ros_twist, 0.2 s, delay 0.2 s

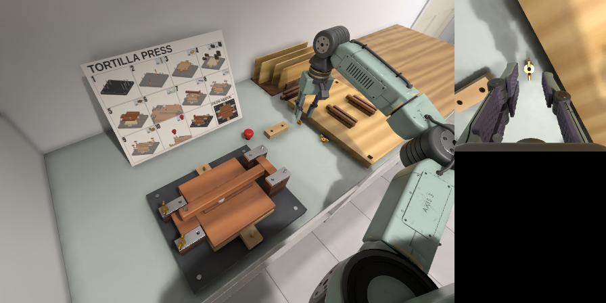R 765 -218 935, 0 0 -100, -21 -98 0, 31. Base. Camera 261 218 1444, 60 -19 -78, -26 -96 3

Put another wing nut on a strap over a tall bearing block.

twist: {linear: {x: 0.000, y: 0.000, z: -0.031}, angular: {x: 0.00, y: 0.00, z: 0.09}}
gripper: {position: 0.031}
cmd_vel: {linear: {x: 0.000, y: 0.000}, angular: {z: 0.00}}
